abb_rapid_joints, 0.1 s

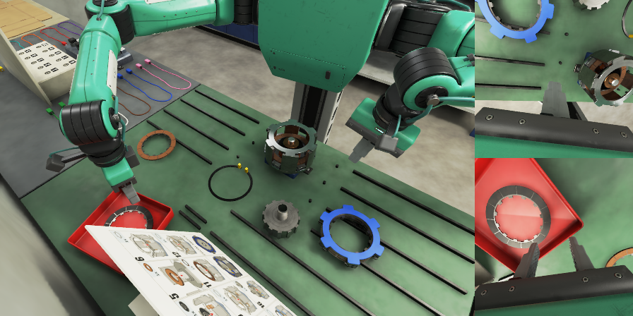R joints 96 31 -99 76 -84 86 -110, 704 -200 906, 0 0 -100, -44 -90 1, 48. L joints 107 64 -97 130 108 -82 56, 421 226 977, -3 -21 -98, -16 -96 21, 0. Torso joints 552. Base. Camera 877 215 1418, -56 -36 -75, -51 86 -3
T_ROB_R: MoveAbsJ [95.7,31.4,-98.7,76.0,-84.1,85.7,-109.9], vmax, fine, tool0;
T_ROB_R: g_MoveTo 48.3;
T_ROB_L: MoveAbsJ [107.4,63.6,-96.8,130.4,107.8,-81.5,56.5], vmax, fine, tool0;
T_ROB_L: g_MoveTo 0.0;
Set_torso [551.6];
Set_base [0.0,0.0,0.0];

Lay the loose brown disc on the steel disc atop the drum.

T_ROB_R: MoveAbsJ [96.5,39.9,-98.7,88.9,-84.8,85.7,-104.2], vmax, fine, tool0;
Set_base [0.1,0.0,0.0];
